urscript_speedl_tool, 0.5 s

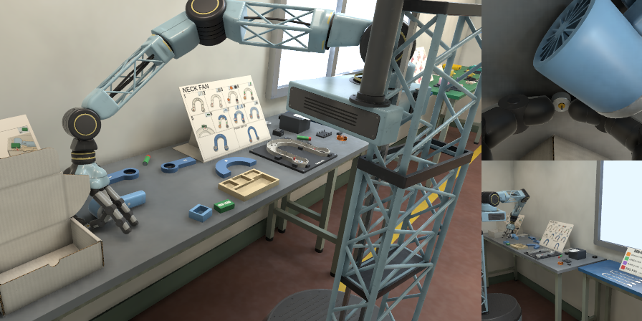R -371 617 905, 6 97 -24, 100 -7 -5, 12, tips 0 -19 158, 30 116 164, 0 17 160, -30 116 164. Base. Camera 626, 3 40 92, 100 -7 0

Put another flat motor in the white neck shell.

speedl(in_tool([-0.005, 0.003, -0.022, 0.00, 0.00, 0.02]), a=5)
rq_move(241)
set_thumb([0.000, 0.003, -0.001])
set_index([0.000, -0.012, 0.009])
set_middle([0.000, -0.003, 0.000])
set_ring([0.000, -0.003, 0.003])
set_base([0.000, 0.000, 0.000])
